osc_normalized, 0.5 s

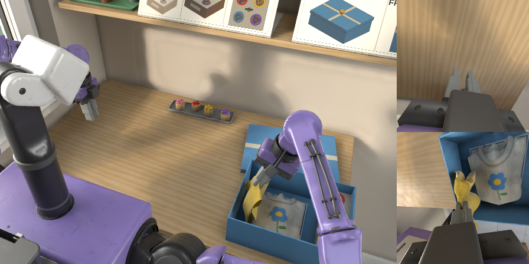R 386 -328 166, 0 34 -94, 1 -94 -34, 2. L 512 283 112, 0 -9 -100, -100 -1 0, 16. Base. Camera -247 -410 841, 71 28 -64, 38 -93 1

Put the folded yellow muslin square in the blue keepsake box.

[0.007, -0.369, -0.163, 0.163, 0.003, 0.003, 0.92, 0.000, 0.000, 0.000, 0.000, 0.000, 0.000, 0.66, 0.000, 0.000, 0.000]
